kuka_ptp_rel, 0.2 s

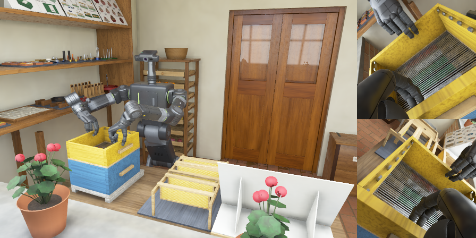R joints 68 35 -45 84 93 -92 -43, 498 -153 290, -1 0 -100, 8 100 0, 27, tips 15 25 124, 24 68 126, 6 68 126, -10 40 66, -21 39 60. L joints 80 16 -53 49 93 -92 -62, 578 83 291, -1 -1 -100, 7 100 -1, 27, tips 15 -25 124, 24 -68 125, 7 -68 125, -10 -40 65, -22 -39 59. Torso joints 382. Base. Camera 1663 798 785, -91 -32 -27, -34 94 1

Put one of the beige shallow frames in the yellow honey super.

R: PTP_REL {A1 2.36, A2 -0.52, A3 0.53, A4 -0.73, A5 0.83, A6 -1.89, A7 1.17}
L: PTP_REL {A1 2.17, A2 -0.68, A3 0.60, A4 -1.37, A5 0.18, A6 -1.68, A7 0.55}
L: GRIP(27.8)
